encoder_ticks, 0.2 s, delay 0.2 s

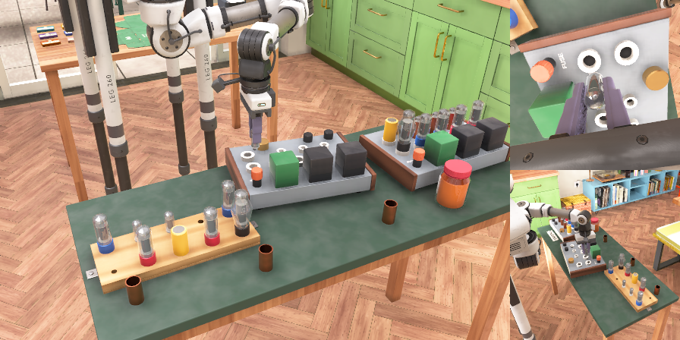R joints -76 100 84 130 78 88 51, 596 61 149, 0 -1 -100, -96 27 0, 19. Torso joints 631. Base. Camera 1504 -473 729, -73 42 -54, 51 86 -1
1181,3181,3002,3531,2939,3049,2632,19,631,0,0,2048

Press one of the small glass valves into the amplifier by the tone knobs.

1045,3162,3006,3482,2956,3071,2817,0,631,0,0,2048
